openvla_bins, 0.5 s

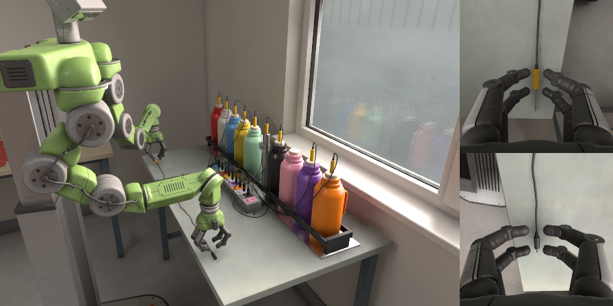R -65 325 1179, 1 92 39, 91 -17 37, 20, tips 19 -18 131, 18 18 131, -18 18 131, -18 -18 131. L -405 20 1863, 1 92 39, -91 17 -38, 20, tips 19 18 146, 18 -18 146, -18 -19 146, -18 19 147. Base. Camera 791, -1 -92 -39

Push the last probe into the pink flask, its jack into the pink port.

128 128 128 128 128 128 39 128 128 128 128 128 128 128 128 128 128 128 128 129 128 127 128 128 128 40 128 128 128 128 128 128 128 128 128 128 128 128 128 128 128
